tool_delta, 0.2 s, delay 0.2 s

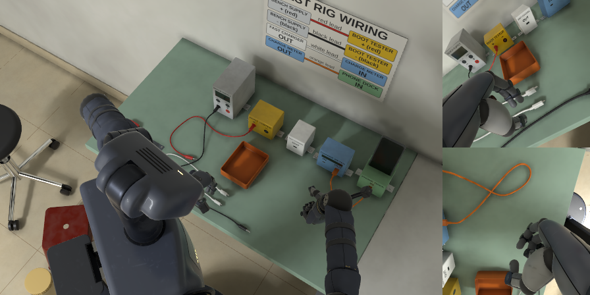R 220 1421 665, -35 51 78, 13 86 -50, 11, tips 18 29 106, 17 66 107, 6 43 74, -10 41 66, -21 39 60. L -94 1498 715, 11 99 1, -56 7 -83, 19, tips 15 -30 124, 24 -64 126, 6 -63 125, -10 -40 66, -22 -39 60. Base. Camera 1569, -3 86 51, 100 3 0

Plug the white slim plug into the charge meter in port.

R500500500500500500501t500499500i500500500m500500500r500500500l501500499 L516488545500500502498t500499500i500501500m500501500r500500499l500501499 B500500500
